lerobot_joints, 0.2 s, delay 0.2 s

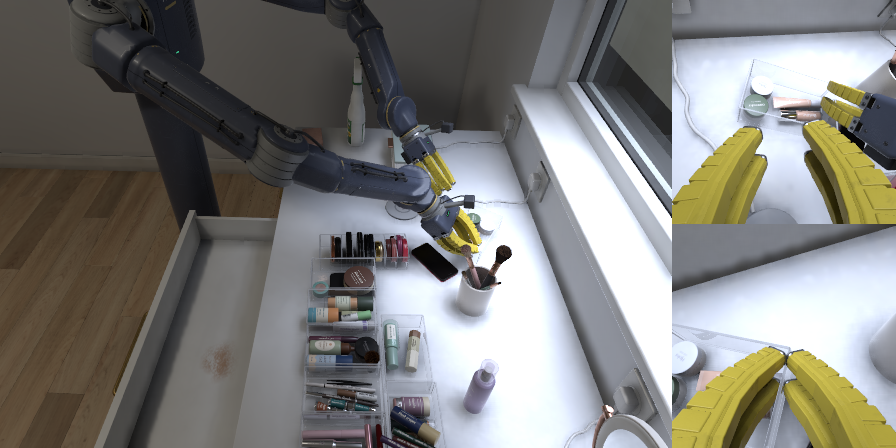R joints 69 23 -103 54 -162 43 84, 872 -268 177, 74 -11 -66, -28 -95 -16, 0. L joints 83 1 -126 62 36 -22 -58, 798 -117 240, 63 -46 -63, -25 -89 39, 36. Camera 650 -1109 1031, -11 71 -69, 99 15 0
{"right_j1.pos": 69.0, "right_j2.pos": 23.5, "right_j3.pos": -102.7, "right_j4.pos": 54.3, "right_j5.pos": -162.4, "right_j6.pos": 42.7, "right_j7.pos": 83.5, "right_grip.pos": 0, "left_j1.pos": 82.8, "left_j2.pos": 1.2, "left_j3.pos": -125.8, "left_j4.pos": 62.2, "left_j5.pos": 35.6, "left_j6.pos": -22.5, "left_j7.pos": -58.3, "left_grip.pos": 32}

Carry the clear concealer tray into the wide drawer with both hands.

{"right_j1.pos": 70.0, "right_j2.pos": 22.8, "right_j3.pos": -105.0, "right_j4.pos": 51.2, "right_j5.pos": -154.9, "right_j6.pos": 33.3, "right_j7.pos": 78.3, "right_grip.pos": 0, "left_j1.pos": 82.8, "left_j2.pos": 1.2, "left_j3.pos": -125.7, "left_j4.pos": 62.2, "left_j5.pos": 35.6, "left_j6.pos": -22.5, "left_j7.pos": -58.3, "left_grip.pos": 32}
